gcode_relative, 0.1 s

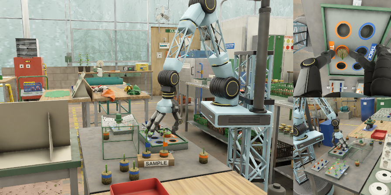R 427 247 62, 1 -1 -100, 96 29 0, 44, tips 0 -34 176, 30 106 171, 0 33 178, -30 106 171. Base. Camera 549 1517 451, -1 -99 -16, -100 1 -1

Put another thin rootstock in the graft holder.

G91 G1 X-6.2 Y3.1 Z13.9 A0.0 B0.0 C1.0 S46.6
M100 (index) 0.0 1.2 -1.2
M100 (ring) 0.0 1.1 -1.2
